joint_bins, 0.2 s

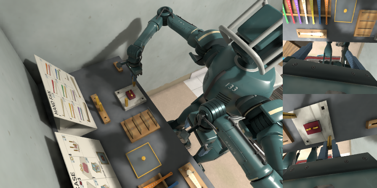R joints 93 75 -104 115 -94 79 29, 389 -345 879, 0 0 -100, 19 -98 0, 13. L joints 115 52 -87 130 117 -97 80, 308 172 1070, 0 0 -100, 0 -100 0, 110. Torso joints 368. Base. Camera 622 386 1768, -22 -55 -81, -95 32 4

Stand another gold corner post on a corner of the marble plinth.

124 127 127 126 125 124 128 19 128 128 128 128 128 128 128 255 128 128 128 128
